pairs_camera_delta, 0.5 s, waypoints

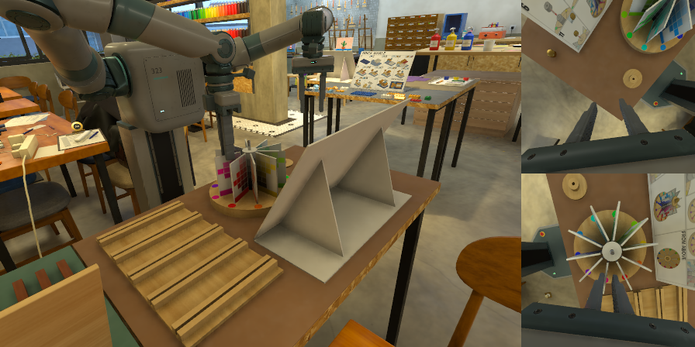R -87 -53 793, 6 90 42, 45 35 -82, 18. L 174 -222 1018, 6 90 43, -100 5 2, 52. Base. Camera 431, -6 -90 -43

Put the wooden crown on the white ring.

R: position x=-66 y=-4 z=-84 rotation rx=+0.1 ry=+0.0 rz=+0.0 | L: position x=-89 y=+102 z=+17 rotation rx=+0.1 ry=+0.0 rz=+0.0 | base forward=+0 left=+0 turn_left=+0.0
